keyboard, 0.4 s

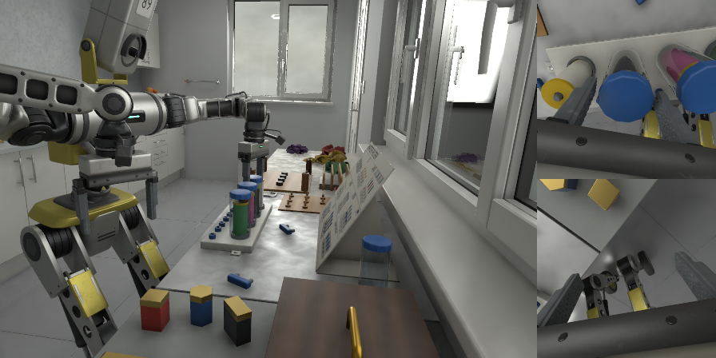R -263 239 628, 0 100 0, -72 0 -69, 110. L -39 277 1109, 0 100 0, -48 0 -88, 69. Base. Camera 420, 1 24 97, 100 -3 0

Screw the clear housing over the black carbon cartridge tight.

L> q47
